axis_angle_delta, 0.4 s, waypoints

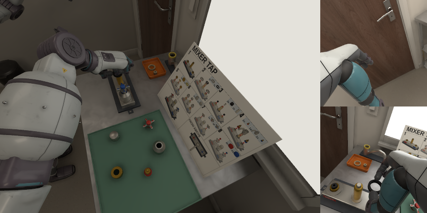R 721 -143 157, 2 31 -95, 100 -4 1, 18, tips 24 31 133, 25 85 135, 9 55 83. L 706 476 204, 0 0 -100, -100 0 0, 119, tips 22 14 152, 30 -130 154, 6 -130 154. Base. Camera 691 -611 618, 23 47 -85, 91 -41 2

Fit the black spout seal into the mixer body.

right position: 0.2 1.3 -0.6; rotation: 0.51 -0.84 0.17 0.3; gripper: 1.5; thumb: 0.1 0.2 0.0; index: 0.1 -0.3 -0.1; middle: 0.0 0.0 0.0
left position: 0.0 -0.1 0.0; rotation: -0.60 -0.80 -0.06 0.1
base: 0.0 0.0 0.0
